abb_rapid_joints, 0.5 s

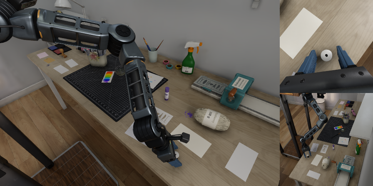R joints 30 74 114 90 138 66 -96, 529 -580 31, 34 -34 -88, -70 -71 0, 58. Torso joints 374. Camera 255 -692 624, 51 54 -67, 68 -73 -6
MoveAbsJ [30.4,74.5,114.4,90.2,138.4,66.3,-95.5], vmax, fine, tool0;
g_MoveTo 57.9;
Set_torso [374.3];

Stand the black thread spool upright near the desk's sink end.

MoveAbsJ [27.2,82.1,109.8,105.0,133.0,75.8,-98.9], vmax, fine, tool0;
g_MoveTo 93.9;
Set_torso [373.5];
